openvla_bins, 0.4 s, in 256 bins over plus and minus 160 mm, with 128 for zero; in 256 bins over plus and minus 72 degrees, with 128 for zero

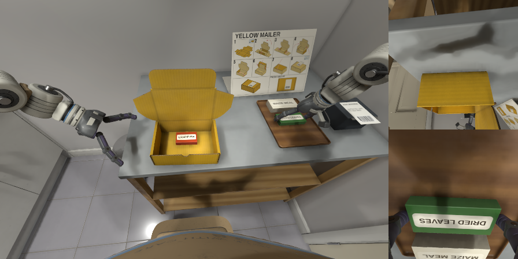R 404 -48 622, -3 31 95, -100 7 -6, 110, tips 0 -64 147, 0 62 147. L -217 30 509, 71 43 56, -2 -78 62, 126, tips 0 93 133, 0 -93 134. Base. Head -5 52. Camera 1303, 0 -62 -79

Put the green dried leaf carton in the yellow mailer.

128 128 128 128 128 128 188 128 128 129 128 122 129 128 128 128 128 128 128 255 128 128 128 128 128 128 128 128 128 128 128
